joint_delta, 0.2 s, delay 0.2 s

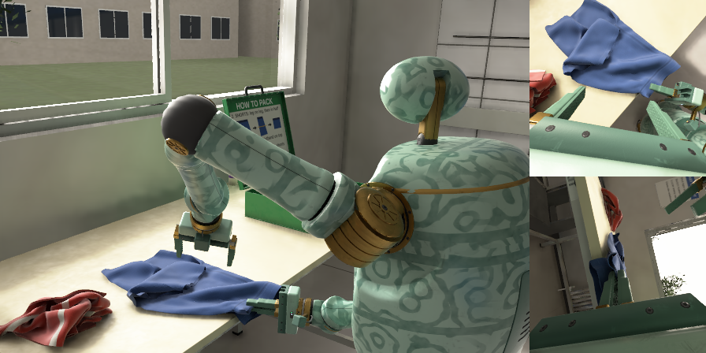R joints 0 1 -37 91 51 12 -150, 456 42 21, 88 47 0, 1 -1 100, 3. L joints -43 147 31 117 94 -24 26, 504 159 180, 37 -33 -87, -81 -57 -13, 109. Torso joints 332. Base. Camera -293 942 684, 60 -75 -27, -78 -63 3

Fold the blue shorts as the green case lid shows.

R488502526514505496496497 L448497574466538447465500 B498500525
